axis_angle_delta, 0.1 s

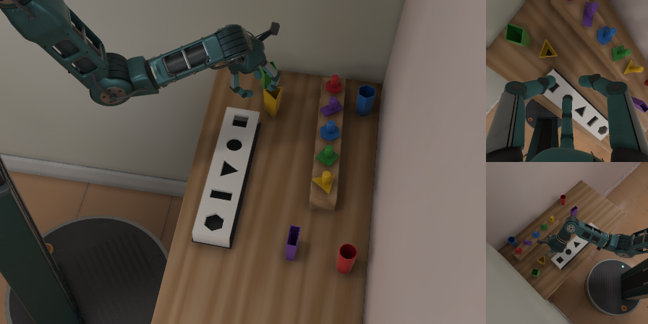R 552 -55 979, 28 -12 -95, -39 -92 0, 44, tips 0 -30 153, 26 15 152, -26 15 152. Base. Camera 6 -993 2247, 26 49 -83, 88 -47 0

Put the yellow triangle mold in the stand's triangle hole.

position: -0.2 0.0 0.1; rotation: 0.02 -1.00 -0.01 0.2; thumb: 0.0 -0.1 0.0; index: 0.0 0.0 0.0; middle: 0.0 0.0 0.0
base: 4.1 0.1 2.4
